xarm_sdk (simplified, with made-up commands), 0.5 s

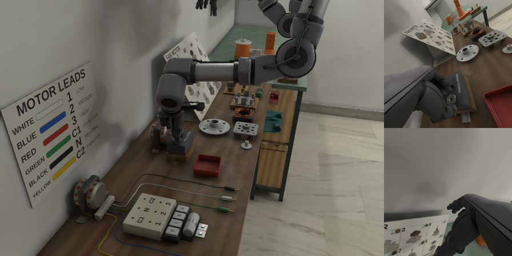R 463 -202 391, 13 1 -99, 73 -67 9, 96, tips 15 -12 123, 26 105 124, 5 106 125, -16 106 122, -40 102 103. L 416 348 91, 1 2 -100, -32 95 2, 29, tips 15 -25 124, 22 -69 125, 5 -69 125, -11 -40 66, -27 -38 60. Base. Camera 126 1180 619, 24 -84 -49, -96 -28 0
right.set_servo_cartesian([462.5, -202.1, 390.6, 174.7, -5.4, 47.9])
right.set_gripper_position(850)
right.move_thumb(15.0, -12.0, 123.1)
right.move_index(25.9, 105.4, 124.4)
right.move_middle(5.0, 106.3, 125.3)
right.move_ring(-16.1, 106.2, 121.7)
right.move_little(-39.7, 102.0, 103.2)
left.set_servo_cartesian([416.1, 348.4, 90.6, 179.0, 0.9, -161.1])
left.set_gripper_position(254)
left.move_thumb(15.2, -25.1, 123.9)
left.move_index(22.5, -69.1, 125.1)
left.move_middle(5.0, -68.7, 124.8)
left.move_ring(-11.3, -40.0, 65.7)
left.move_little(-27.1, -37.7, 59.5)
base.move(0.0, 0.0, 0.0)

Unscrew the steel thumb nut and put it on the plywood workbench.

right.set_servo_cartesian([462.7, -202.5, 390.5, 174.7, -5.4, 47.9])
left.set_servo_cartesian([416.6, 347.6, 87.4, 179.9, 0.2, -226.1])
left.set_gripper_position(258)
left.move_thumb(15.3, -25.1, 123.9)
left.move_index(22.2, -69.2, 125.3)
left.move_middle(5.0, -69.4, 124.6)
left.move_ring(-11.6, -40.6, 65.2)
left.move_little(-27.1, -37.6, 59.0)
